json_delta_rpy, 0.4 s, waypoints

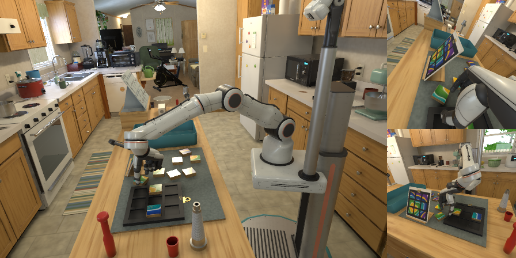R 694 271 73, 22 0 -97, -14 -99 -3, 38, tips 21 25 177, 22 107 178, 9 62 105, -14 57 94, -31 56 85. Base. Camera 264 1161 694, 18 -91 -38, -98 -18 -5

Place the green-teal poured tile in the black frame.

{"arm": {"position": {"x": 19.5, "y": -30.7, "z": -7.7}, "rotation": {"roll": -2.4, "pitch": -2.6, "yaw": -4.3}, "thumb": {"thumb_x": 0.0, "thumb_y": -0.1, "thumb_z": 0.0}, "index": {"index_x": -0.4, "index_y": 0.0, "index_z": -0.2}, "middle": {"middle_x": 0.0, "middle_y": 0.1, "middle_z": -0.8}, "ring": {"ring_x": -0.1, "ring_y": 0.9, "ring_z": -1.4}, "little": {"little_x": 0.6, "little_y": 0.0, "little_z": -0.3}}, "base": {"forward": -0.6, "left": 0.0, "turn_left": 0.0}}
